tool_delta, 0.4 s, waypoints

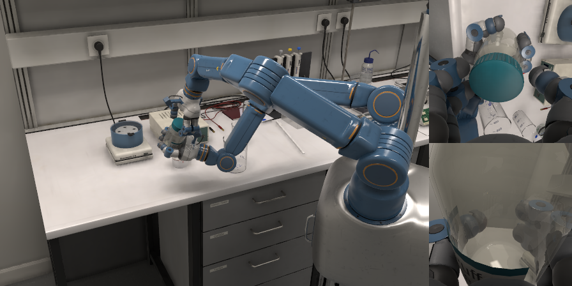R -159 699 1362, -94 -34 -2, 7 -24 97, 28, tips 0 -26 115, 15 24 116, -15 25 116. L -104 620 1342, -34 92 21, -50 -37 78, 59, tips 0 42 116, 15 -40 117, -15 -40 117. Camera 882, 0 46 89, 100 -1 0

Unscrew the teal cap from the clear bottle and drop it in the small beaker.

R500500500500500500485t500515492i500489496m500487494 L499500502500500500499t500499500i500501500m500501500
